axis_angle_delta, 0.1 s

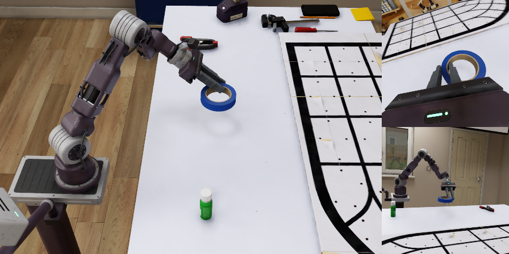R 510 331 133, 78 -6 -62, -8 -100 0, 22. Camera 471 -811 1073, -4 71 -70, 100 4 -1

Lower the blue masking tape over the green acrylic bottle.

position: 0.2 -6.0 1.3; rotation: 0.00 0.00 -1.00 9.8; gripper: 0.0
